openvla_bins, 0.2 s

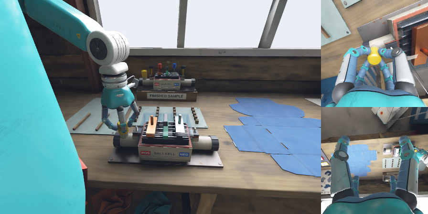R 253 -201 51, 0 88 47, -61 -37 70, 126, tips 0 -73 123, 72 0 123, 0 72 123, -72 0 123. L -115 55 395, 0 88 48, 93 -18 33, 25, tips 0 19 122, 19 0 123, 0 -19 123, -18 0 123. Base. Head 53 28. Camera 319, 0 -88 -47

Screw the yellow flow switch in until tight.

128 128 128 128 128 128 255 128 128 128 128 128 128 128 128 128 128 128 128 128 128 128 128 190 161 20 128 126 127 127 128 127 128 130 127 130 128 127 128 128 128 128 128
